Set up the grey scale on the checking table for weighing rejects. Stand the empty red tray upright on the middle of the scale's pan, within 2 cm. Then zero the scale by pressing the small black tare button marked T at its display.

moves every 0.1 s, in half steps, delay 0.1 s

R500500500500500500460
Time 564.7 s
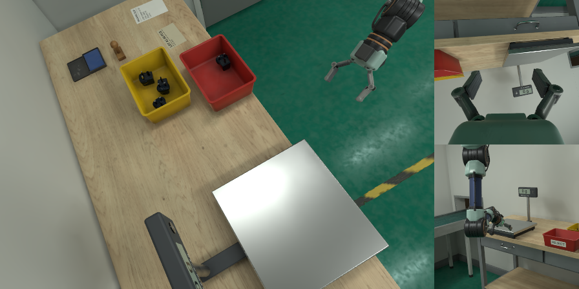C564 R563681373445562444563487424096e629645474

R493502500496508495460
R482506502490520486460
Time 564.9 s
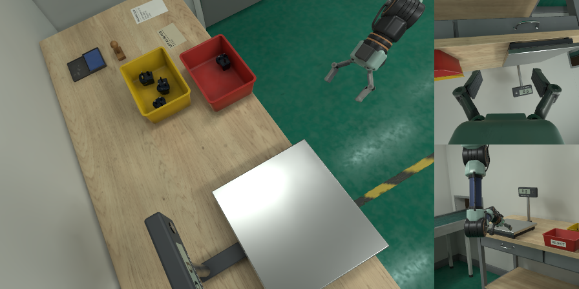C564 R563681373445562445562486422084e629645474

R470510504483532476462
R463514503478542469500
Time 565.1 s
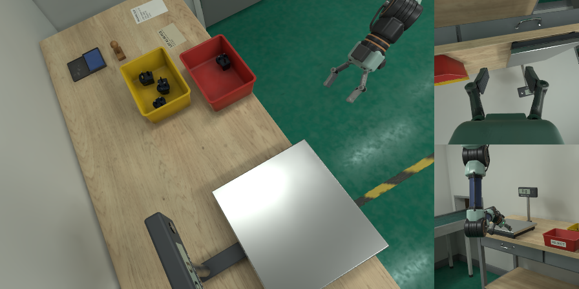C564 R560682374444564447551476417057e629646471

R455514505474550464500
R452514505472554463500
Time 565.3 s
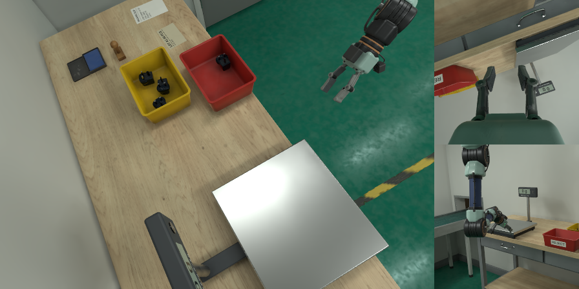C564 R554684374443567452526459413046e628647467

R454512506471554465500
R453512508472554468500
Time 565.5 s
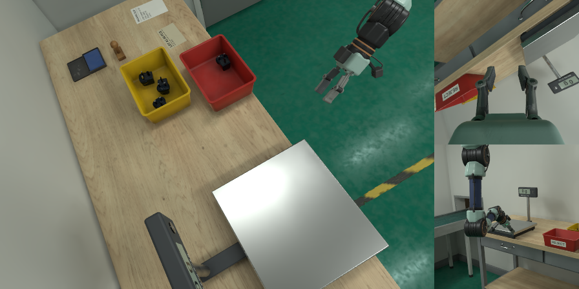C564 R549685375443569456503448415046e627648464

R451508510472556468500
R453508511472556468500
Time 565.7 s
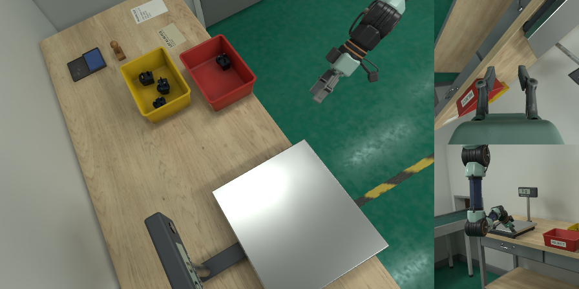C564 R545686376442571459485442420046e625648460

R452506512470556469500
R451506514469556471500
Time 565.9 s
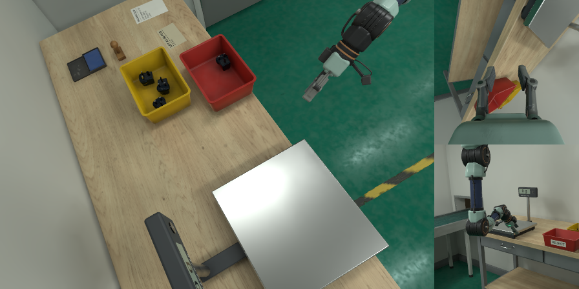C564 R540687377443573463463437432046e623649456

R449504513468558472500
R451504514470556474500
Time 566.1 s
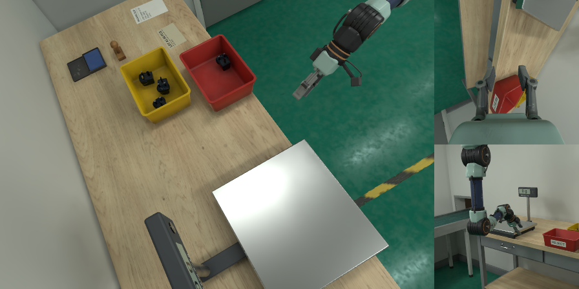C564 R534687378443575466444434450046e621649453

R451502517470556474500
R450500519469558475500
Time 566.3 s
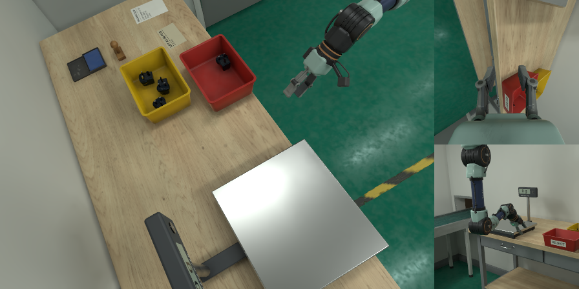C564 R529688380444577469429436471046e618650450

R450498519469558475500
R449496520467558477500
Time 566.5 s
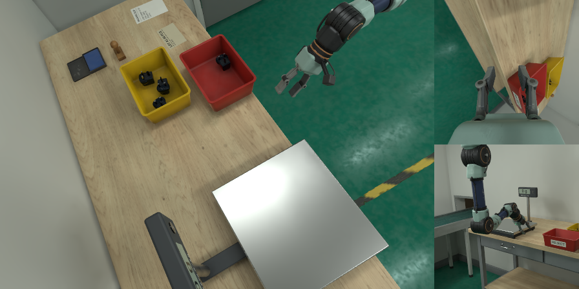C564 R522687383445579472418443501046e615650447

R449496523467558477500
R451494524469558478500
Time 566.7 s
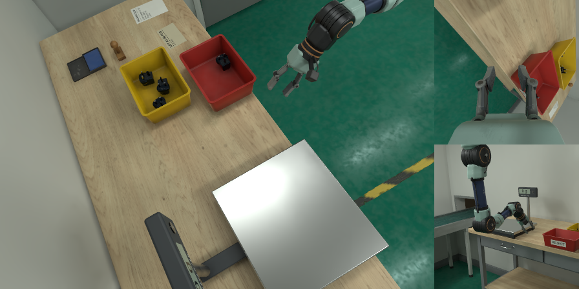C564 R517687385446580474416451525046e612649445

R448492525468560480500
R449492527468560482500
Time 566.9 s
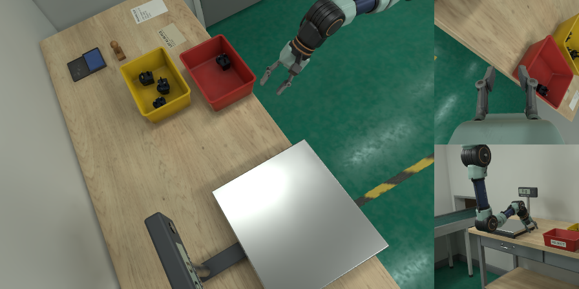C564 R513686387446581476420459543046e608649442

R450490529468558482500
R451488527468554482500
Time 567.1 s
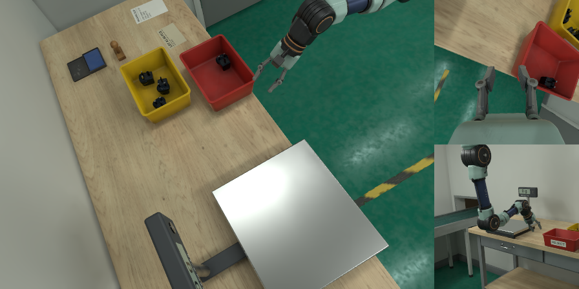C564 R507685390446582478429471564046e604649441

R457490523473546486500
R466490520480536491500
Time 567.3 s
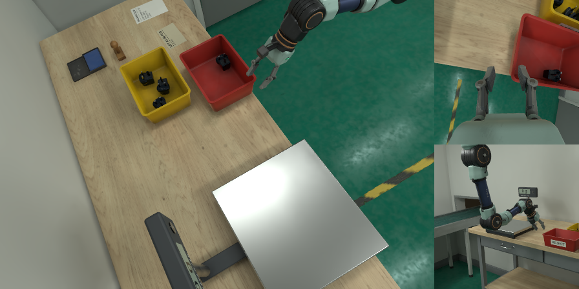C564 R502684393447582479443484580046e601648440

R478494514486524495500
R488496506494514498500
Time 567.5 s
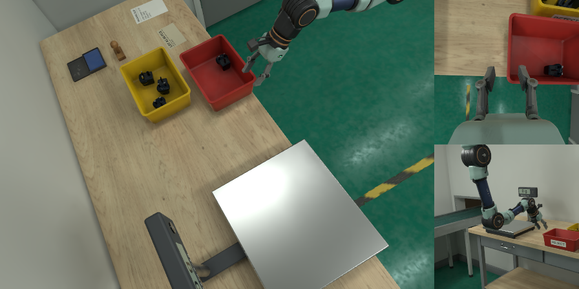C564 R500683395447582479449488585046e599648440

R496498502498506499500
hold
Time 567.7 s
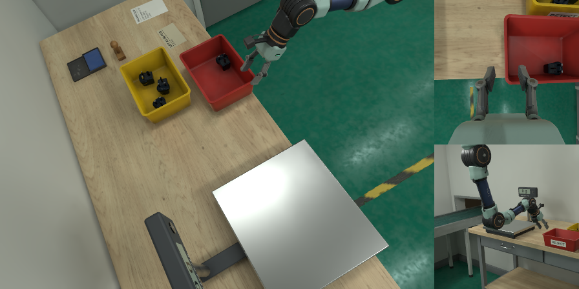C564 R499683395447582480450489586046e598647439

hold
R500500500
hold
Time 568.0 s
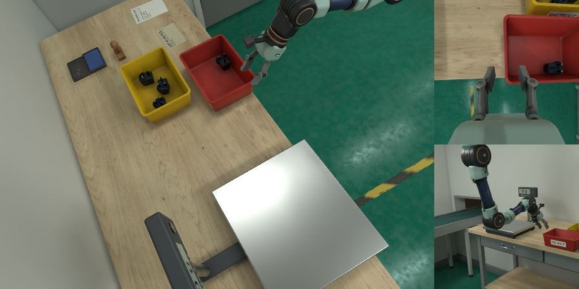C564 R499683395447582480450489586046e598647439

R491512496
R477528491
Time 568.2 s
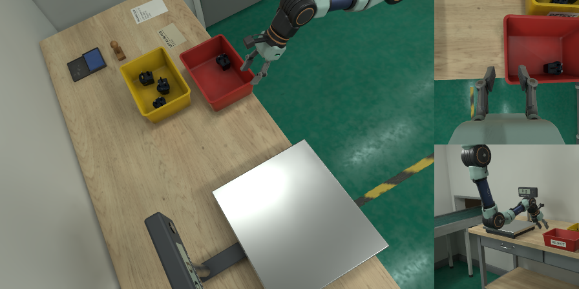C564 R498685394447582480450489586046e598647439

R463546486
R454556482
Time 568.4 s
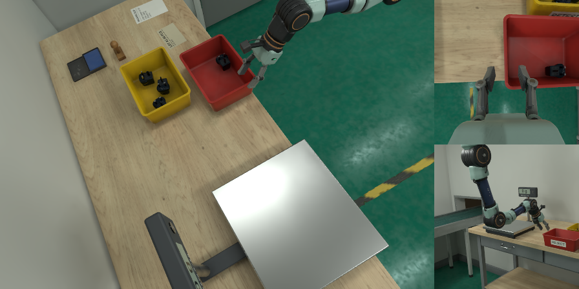C564 R494690393447582480450489586046e595646438

R454558482
R463546486
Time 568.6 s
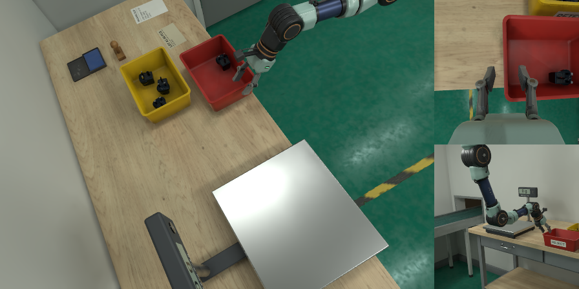C564 R489696391447582480450489586046e590645435

R474538491
R479534492
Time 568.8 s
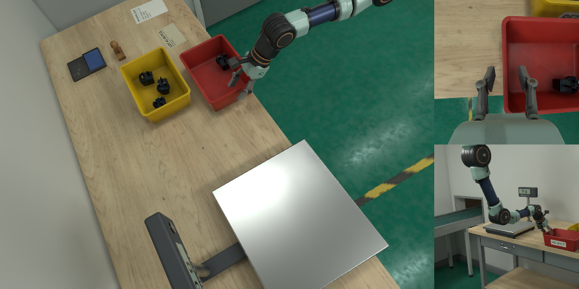C564 R486700390447582480450489586046e587643434

R485520494
R494510498
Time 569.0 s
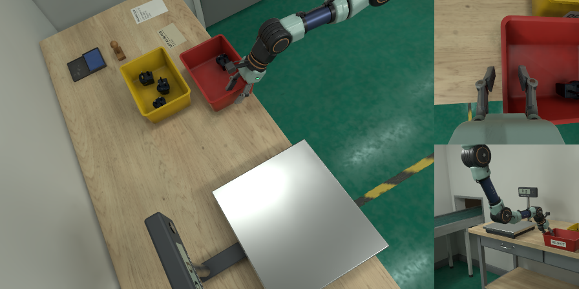C564 R485702389447582480450489586046e584642433

hold
R500500500
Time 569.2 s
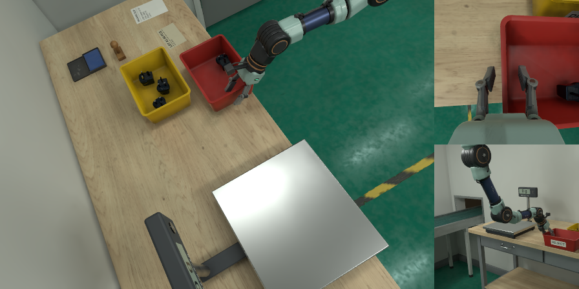C564 R485702390447582480450489586046e584642433

R501500498500500500460
R501500498500500500460
R500500500500500500460
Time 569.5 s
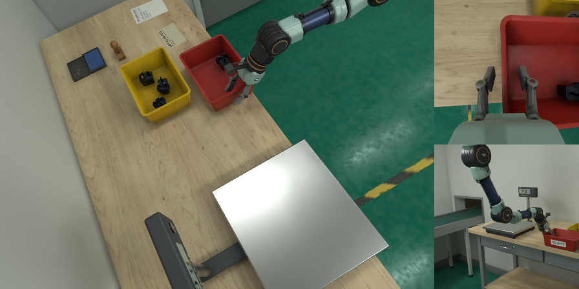C564 R485702389447582480450489586040e584642433

R499500502500500500460
hold
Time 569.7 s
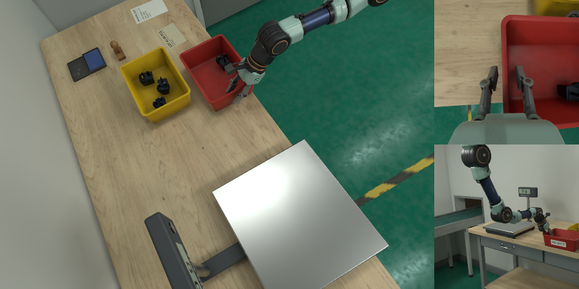C564 R485702389447582480450489586022e584642433

R500500500
hold
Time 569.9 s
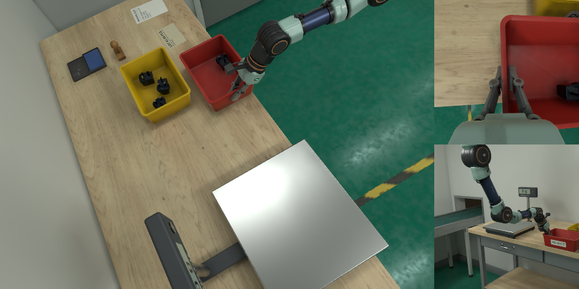C564 R485702389447582480450489586003e584642433

hold
hold
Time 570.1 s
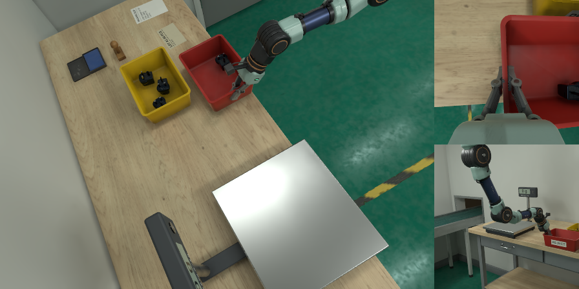C564 R485702389447582480450489586002e584642433

R501484498
R501458498502498501500
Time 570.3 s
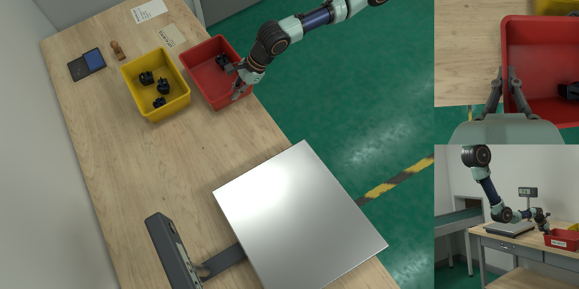C564 R485702389447582480450489586002e585642433

R505430493
R516410484
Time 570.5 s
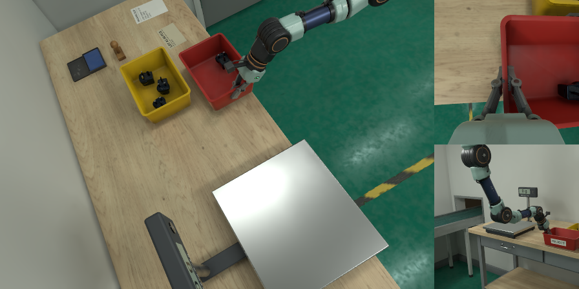C564 R486694389447582479449489586002e586643433

R533412464
R548428443
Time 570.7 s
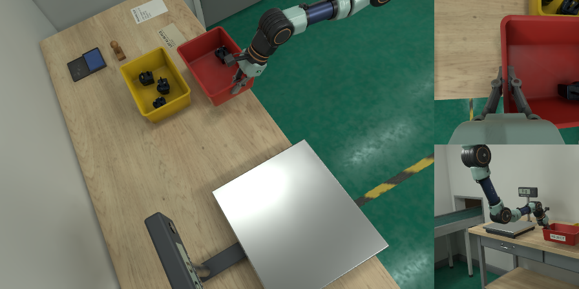C564 R489685386447582480450489586002e587643433

R559456424
R566476414
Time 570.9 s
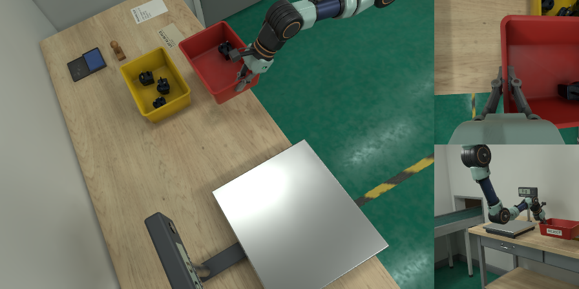C564 R493680381447582480450489586002e589644431

R569490409
R569498409
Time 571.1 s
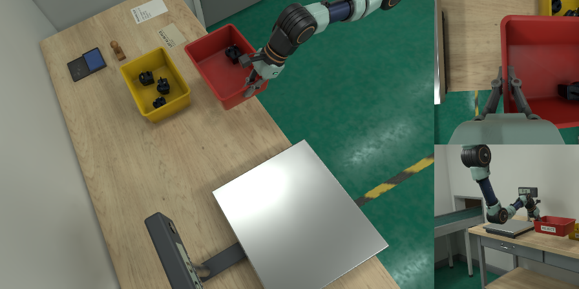C564 R502679369447582480450488586002e592644428

R568498411
R569498409
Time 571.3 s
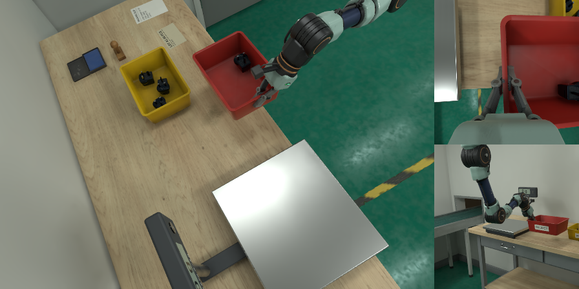C564 R509679359447582480450488586002e593643425

R568498411
R568498411
